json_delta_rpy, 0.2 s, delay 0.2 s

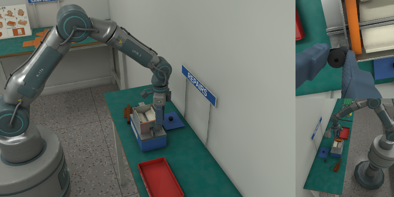R 600 111 154, -1 0 -100, 28 96 0, 25. Base. Camera 438 -901 898, 9 84 -53, 99 -13 -3

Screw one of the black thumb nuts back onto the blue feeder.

{"arm": {"position": {"x": 3.5, "y": -4.6, "z": -0.1}, "rotation": {"roll": -0.1, "pitch": -0.3, "yaw": -25.0}, "grip": 0.22}}
